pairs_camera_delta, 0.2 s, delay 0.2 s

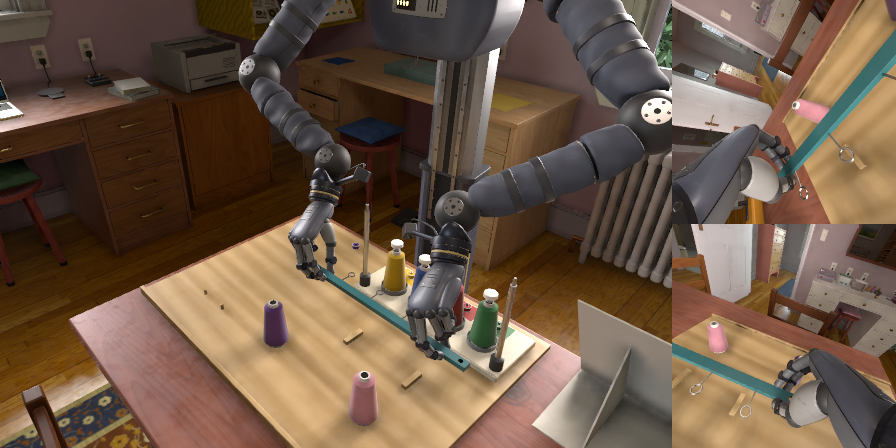R -23 94 1011, 26 93 25, -74 36 -58, 12, tips 15 33 124, 24 60 125, 6 60 125, -10 42 56, -22 42 51. L 168 200 836, 28 94 21, 74 -35 58, 12, tips 15 -33 125, 24 -60 125, 6 -60 126, -10 -43 56, -22 -42 51. Base. Camera 746, -1 -85 -52

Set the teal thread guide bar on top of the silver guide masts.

R: position x=+13 y=-69 z=-29 rotation rx=+0.1 ry=-0.1 rz=-0.1 grip=-12 thumb thumb_x=+1 thumb_y=+16 thumb_z=-5 index index_x=-1 index_y=-7 index_z=-2 middle middle_x=-1 middle_y=-8 middle_z=-3 ring ring_x=+0 ring_y=+0 ring_z=+1 little little_x=+0 little_y=+0 little_z=+0 | L: position x=+12 y=-70 z=-29 rotation rx=+0.1 ry=+0.1 rz=-0.1 grip=-12 thumb thumb_x=+2 thumb_y=-18 thumb_z=-6 index index_x=-1 index_y=+8 index_z=-3 middle middle_x=+0 middle_y=+8 middle_z=-4 ring ring_x=+0 ring_y=+0 ring_z=+0 little little_x=+0 little_y=+0 little_z=+0 | base forward=+0 left=+0 turn_left=+0.0
